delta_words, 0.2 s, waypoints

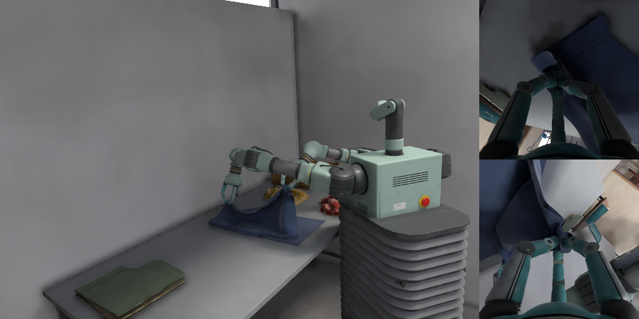R 168 502 1467, -62 57 -54, -31 -81 -50, 1, tips 0 -8 146, 5 6 145, -9 4 145. L -106 615 1644, -28 92 -25, 57 38 73, 2, tips 0 6 146, 8 -6 146, -7 -8 146. Base. Camera 1492, -2 24 97, 100 8 0

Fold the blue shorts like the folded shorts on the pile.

R right 2 down 1 away 1 tipaway 0 open 41t500531476i466477463m536482465 L down 1 tipaway 0 open 43t500467474i464523463m537524462 B500500500
